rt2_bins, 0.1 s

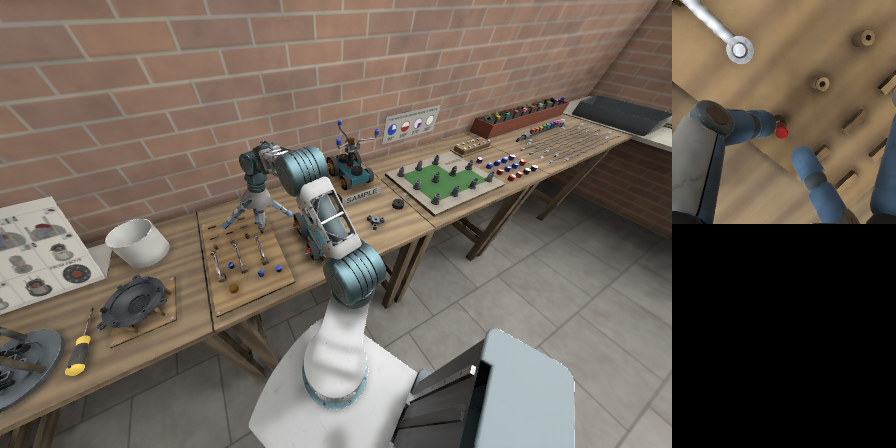R 593 -224 920, 8 17 -98, 90 -44 0, 26, tips 0 -22 158, 124 0 138, 0 23 157, -124 0 138. Base. Head -54 46. Camera -13 98 1558, 40 -56 -72, -81 -59 0

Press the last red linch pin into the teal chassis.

0 128 128 124 128 128 128 214 128 128 128 128 128 128 128 128 128 128 128 128 128 128 128 128 128
